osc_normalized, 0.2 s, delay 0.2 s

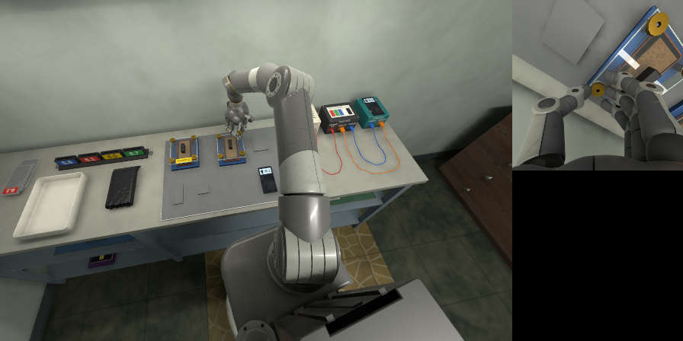R 753 -67 77, 0 0 -100, -41 91 0, 21, tips 0 -23 175, 30 17 177, 0 22 178, -30 17 177. Camera 5 131 895, 50 -20 -84, -36 -93 0

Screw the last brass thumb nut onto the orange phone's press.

[0.000, 0.000, 0.000, 0.000, 0.000, 0.000, 0.91, 0.000, 0.000, 0.000, 0.000, 0.000, 0.000, 0.000, 0.000, 0.000, 0.000, 0.000, 0.000]
